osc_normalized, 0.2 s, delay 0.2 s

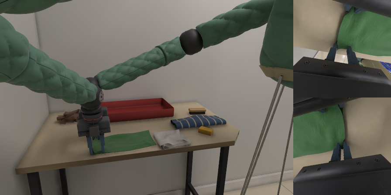R 678 353 20, -4 -2 -100, 43 90 -3, 10. L 586 397 17, 0 -5 -100, -44 -90 4, 32. Base. Camera -55 697 417, 73 -62 -28, -65 -76 0

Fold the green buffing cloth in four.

[0.000, 0.000, 0.000, 0.000, 0.000, 0.000, 0.91, -0.002, -0.003, 0.000, 0.000, 0.000, 0.000, 0.42, 0.000, 0.000, 0.000]
